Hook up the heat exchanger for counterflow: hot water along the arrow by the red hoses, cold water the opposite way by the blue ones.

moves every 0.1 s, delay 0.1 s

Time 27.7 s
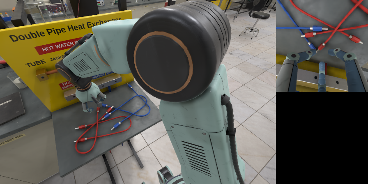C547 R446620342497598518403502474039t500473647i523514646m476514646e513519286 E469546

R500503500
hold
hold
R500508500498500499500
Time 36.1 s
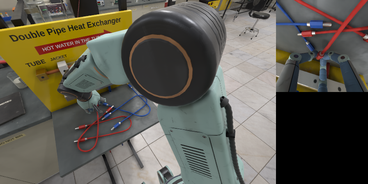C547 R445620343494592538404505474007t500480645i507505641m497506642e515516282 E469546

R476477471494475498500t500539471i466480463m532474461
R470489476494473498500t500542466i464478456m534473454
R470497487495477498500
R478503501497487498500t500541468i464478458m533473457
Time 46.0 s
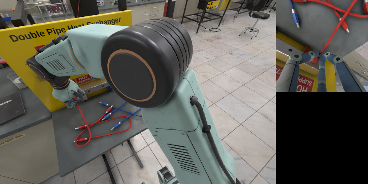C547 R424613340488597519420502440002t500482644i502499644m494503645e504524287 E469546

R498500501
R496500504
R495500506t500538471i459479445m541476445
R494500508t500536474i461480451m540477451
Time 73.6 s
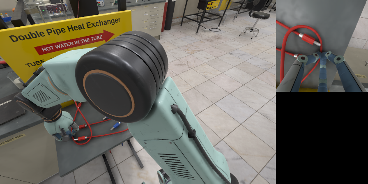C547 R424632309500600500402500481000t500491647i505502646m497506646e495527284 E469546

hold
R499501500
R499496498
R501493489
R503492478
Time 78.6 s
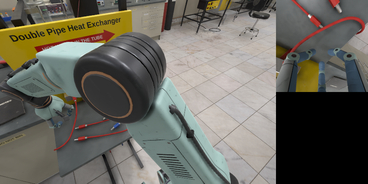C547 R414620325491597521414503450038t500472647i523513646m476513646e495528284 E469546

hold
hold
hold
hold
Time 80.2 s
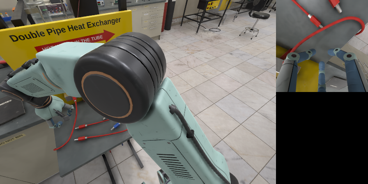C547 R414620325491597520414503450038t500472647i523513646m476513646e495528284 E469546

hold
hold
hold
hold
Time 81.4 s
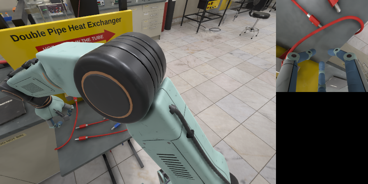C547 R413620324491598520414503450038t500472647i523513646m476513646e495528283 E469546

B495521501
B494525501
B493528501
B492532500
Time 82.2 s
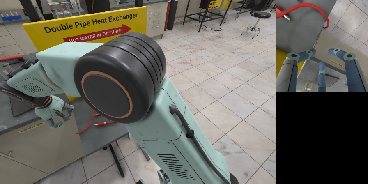C547 R414620325491597521414503450038t500472647i523513646m476513646e497528285 E469546

B491536501
B492534501
B493532501
B493529500
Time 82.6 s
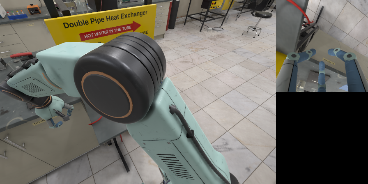C547 R414620325491597521414503450038t500472647i523513646m476513646e495528284 E469546

B493526500
B494522500
B496517501
B497512501
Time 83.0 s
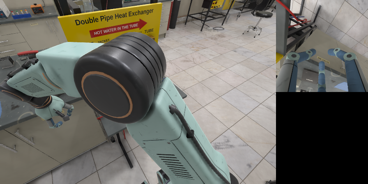C547 R414620325491597521414503450038t500472647i523513646m476513646e496527284 E469546

B498507500
hold
hold
hold
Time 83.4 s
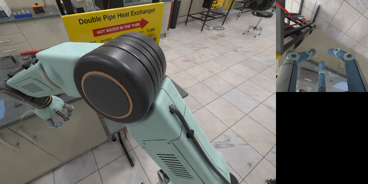C547 R414620325491597521414503450038t500472647i523513646m476513646e495528284 E469546

hold
hold
hold
hold
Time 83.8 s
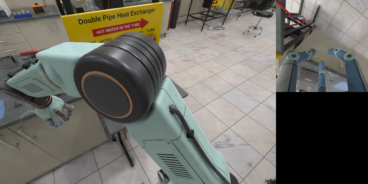C547 R414620325491597521414503450038t500472647i523513646m476513646e495527284 E469546

hold
R504510499501495495500t500497500i503502501m498502501
R508520499502490490500
R510526499503488487500m498502500
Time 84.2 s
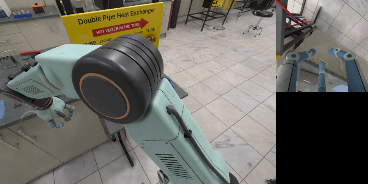C547 R415624324497598521418510444042t500470647i525514647m475514647e493529284 E469546

R512528499503487486500
R513529499503485484500
R514530499503483483500
R515530499503482482500
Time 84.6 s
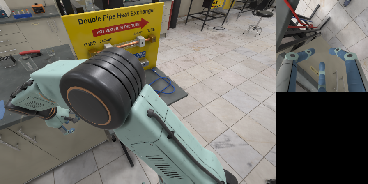C547 R421635324512596526434527430044t500470647i526515647m474515646e488534284 E469546

R516530499503482481500
R517530500503481480500
R517529500503480479500
R516527500502481478500
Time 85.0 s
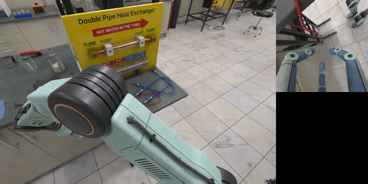C547 R429649325532587538471547416045t500470647i526515647m474515646e478544284 E469546

R516526501502480477500
R516525502502480477500
R515524501501480477500
R513522501501480477500
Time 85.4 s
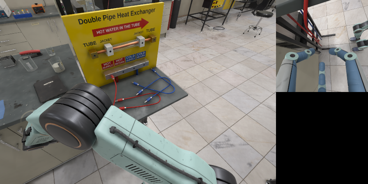C547 R436660326546572552515551415045t500470647i526515647m474515646e470555282 E469546

R512521501501481476500
R510519501501481477500
R509518500501482477500
R508516500502482477500
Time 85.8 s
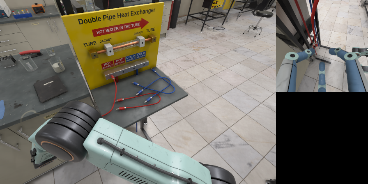C547 R441668326552553567554540426045t500470647i526515647m474515646e463566279 E469546

R505515499502483478500
R504514498501484479500
R503513498501485480500
R502513498502486480500
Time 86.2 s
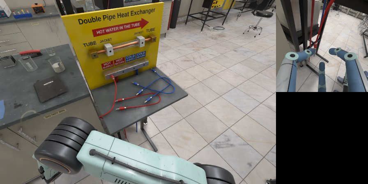C547 R443673326548535580580519444045t500470647i526515647m474515646e458577276 E469546

R501512497502487481500
R500511496502488483500
R500510496502489484500
R499509496502490486500
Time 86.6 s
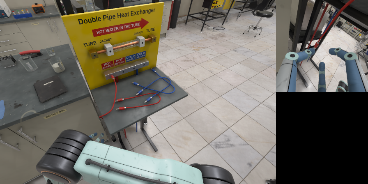C547 R443678325540520589591497460045t500470647i526515647m474515646e456586273 E469546

R499507496502492488500
R499505498501495493500
hold
hold
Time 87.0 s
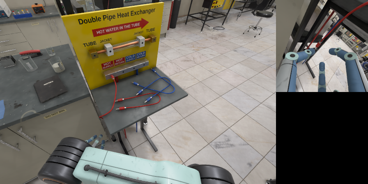C547 R442680324535514593594487467045t500470647i526515647m474515646e455591271 E469546

R501500500
R501500501
R502501506499500500500
R503503511
R504505515498500500500
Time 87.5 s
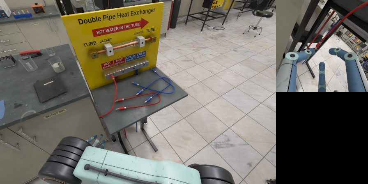C547 R443680326535515593594487467045t500470647i526515647m474515646e455590273 E469546

R505506518498500500500
R506505520498500500500
R506506520497500500500
R506506520
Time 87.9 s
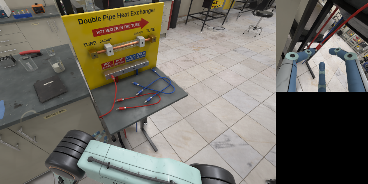C547 R445683334535518592593486467045t500470647i526515647m474515646e457591279 E469546

R507505518498500500500
R506504516498500500500
R505503513498500500500
R503502507
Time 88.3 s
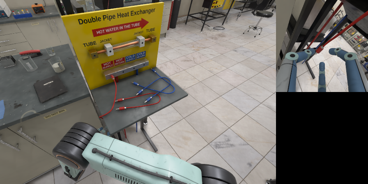C547 R448685341535521591593485468045t500470647i526515647m474515646e458591284 E469546

hold
hold
R500500500
R500500501t500501499i499499499
R501501504501500501500t500509497i489494496m510494497
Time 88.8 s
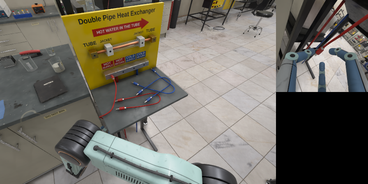C547 R448685343535521591593484468044t500470647i526515647m474515646e458591284 E469546

R503502507502500501500t500503500i498499500m502498500
R504502510503500500500t500511496i485492494m514492494
R504502511504500500500t500498501i503502501m497502501
R503502509i504502502
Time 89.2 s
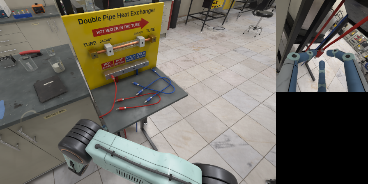C547 R449686346535519592593486467025t500478644i517510644m483510644e459592286 E469546

R502502508502500500500i508504503m493504503
R502501505502500500500
R501500503
hold
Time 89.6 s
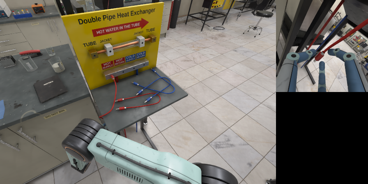C547 R450686349535516592593487467038t500473646i524513646m477514646e459595288 E469546

hold
hold
R502502501
R503503503
R503503504
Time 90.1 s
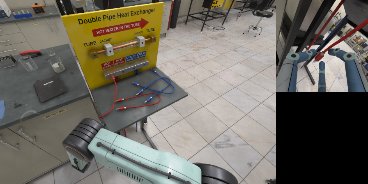C547 R451687350535516592593487467038t500473646i524513646m477514646e460595289 E469546

R502502503
hold
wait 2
Rt500504500i496498500m504498500
hold
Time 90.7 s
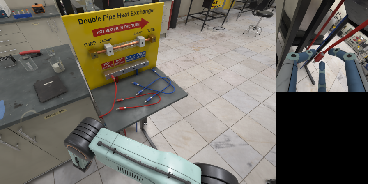C547 R452688350535516592593487467037t500474646i523513646m477513646e460596290 E469546

Rt500504500i496498500
Rt500504500i496498500m504498500
Rt500504500i496498500m503498500
Rt500504500i496498500m503498500
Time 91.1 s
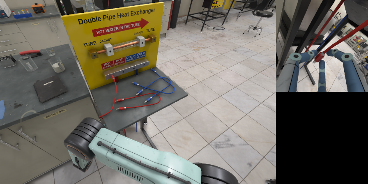C547 R452687350535516592593487467027t500479646i519511646m481511646e460596290 E469546

Rt500504500i496498500m504498500
Rt500504500i496498500m504498500
Rt500499500i496497500m499500500
Ri496497500
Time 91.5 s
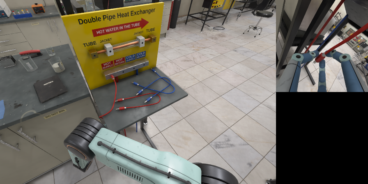C547 R452687350535516592593487467020t500482647i514509647m484510647e460596290 E469546

Rt500510496i489493494m512492494
Rt500528484i470483475m533481475
Rt500539470i460477452m544475453
Rt500496504i504503505m496503505
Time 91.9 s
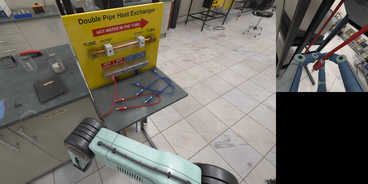C547 R452687350535516592593487467000t500493642i504501641m494502641e460596290 E469546

Rt500495505
Rm496503505
Rt500502501i499500502m501500502
Rt500504500i497498501
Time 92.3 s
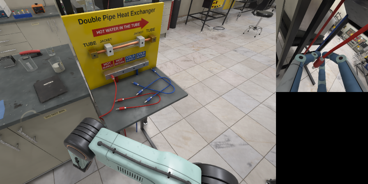C547 R452687350535516592593487467005t500488646i508504646m490505646e460596290 E469546

Rt500505500i496498500m504498500
Rt500505500m504498500
Rt500493500i507504499m494503500
Rt500481499i517510499m484509499
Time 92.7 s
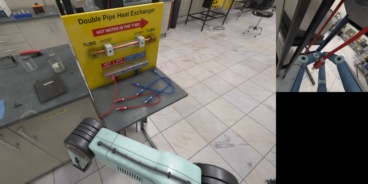C547 R452687350535516592593487467002t500491647i507504647m492505647e460596290 E469546

hold
Rt500488500
hold
hold
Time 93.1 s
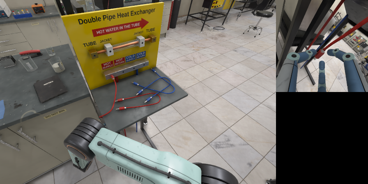C547 R452687350535516592593487467037t500473647i523513646m477513646e460596290 E469546

hold
hold
hold
R499499499499500500500
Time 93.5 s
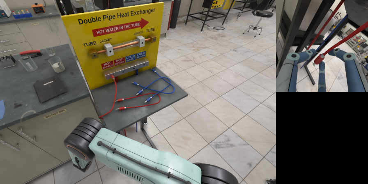C547 R452687350535516592593487467038t500473647i523514647m476513646e460596290 E469546

R499499498498500501500
R499499498497500501500
R499499499497501501500
hold
